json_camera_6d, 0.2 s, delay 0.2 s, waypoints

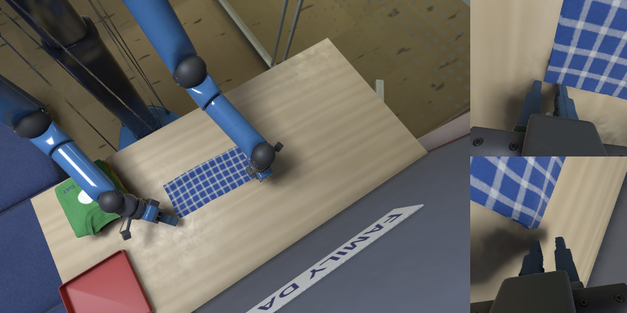R -226 230 928, 67 43 61, 69 -3 -73, 20. L 83 61 986, 1 29 96, -52 -81 25, 20. Base. Camera 993, 0 -29 -96
{"right": {"position": [-0.226, 0.230, 0.928], "rotation": [0.292, -0.903, 0.317, 0.686, -0.033, -0.727], "gripper": 0.020}, "left": {"position": [0.083, 0.061, 0.986], "rotation": [-0.852, 0.503, -0.149, -0.524, -0.813, 0.254], "gripper": 0.020}, "base": [0.000, 0.000, 0.000]}

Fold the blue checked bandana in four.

{"right": {"position": [-0.217, 0.219, 0.901], "rotation": [0.238, -0.905, 0.352, 0.736, -0.068, -0.674], "gripper": 0.027}, "left": {"position": [0.075, 0.051, 0.961], "rotation": [-0.803, 0.569, -0.177, -0.596, -0.758, 0.265], "gripper": 0.032}, "base": [0.000, 0.000, 0.000]}
